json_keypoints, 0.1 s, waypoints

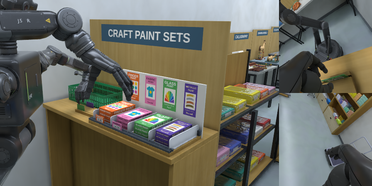R 382 -325 405, 0 0 -100, 100 0 0, 96, tips 15 -12 123, 21 106 124, 4 106 125, -13 107 122, -28 104 102. L 157 678 81, 4 7 -100, 48 87 8, 15, tips 15 -26 124, 15 -68 126, 6 -43 74, -10 -40 66, -21 -39 60. Base. Camera 415 -1066 613, 8 96 -26, 100 -7 2
{"right": {"points": [381.4, -325.2, 525.1, 323.6, -325.1, 405.1, 439.6, -325.1, 405.2], "thumb": [15.0, -12.1, 123.1], "index": [21.1, 105.7, 124.2], "middle": [4.0, 106.3, 125.3], "ring": [-12.5, 106.7, 121.6], "little": [-28.1, 104.4, 102.2]}, "left": {"points": [152.1, 670.2, 201.0, 165.2, 693.8, 82.8, 148.3, 663.2, 80.0], "thumb": [15.0, -25.6, 124.4], "index": [14.9, -67.9, 125.7], "middle": [6.1, -43.4, 74.3], "ring": [-9.5, -40.1, 65.6], "little": [-21.4, -39.1, 59.8]}, "base": [0.0, 0.0, 0.000]}

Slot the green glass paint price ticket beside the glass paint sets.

{"right": {"points": [381.8, -325.6, 525.1, 323.7, -325.5, 405.1, 439.7, -325.5, 405.0], "thumb": [14.9, -12.0, 123.1]}, "left": {"points": [151.3, 667.2, 198.2, 164.2, 692.8, 80.4, 148.9, 662.7, 77.1], "thumb": [15.0, -28.5, 124.4], "index": [14.8, -65.1, 125.7], "middle": [5.8, -43.5, 73.4], "ring": [-9.6, -39.1, 64.7], "little": [-21.0, -39.4, 58.2]}, "base": [0.5, -0.4, 0.000]}
